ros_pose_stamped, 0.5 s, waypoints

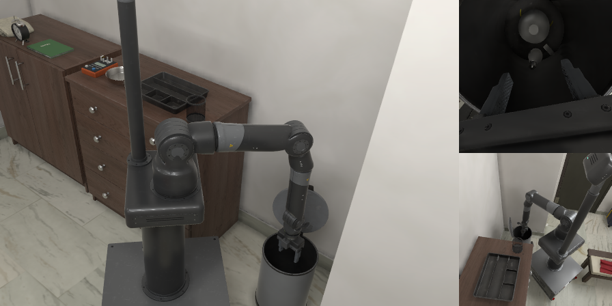R 536 54 343, 5 2 -100, 58 -82 2, 76. Camera 13 -1139 1780, 15 80 -58, 99 -15 6
pose: {position: {x: 0.5361, y: 0.0543, z: 0.3432}, orientation: {x: 0.953, y: 0.303, z: 0.028, w: 0.000}}
gripper: {position: 0.0759}

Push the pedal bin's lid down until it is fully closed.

pose: {position: {x: 0.5474, y: 0.0721, z: 0.4227}, orientation: {x: 0.947, y: 0.314, z: 0.059, w: 0.002}}
gripper: {position: 0.0519}
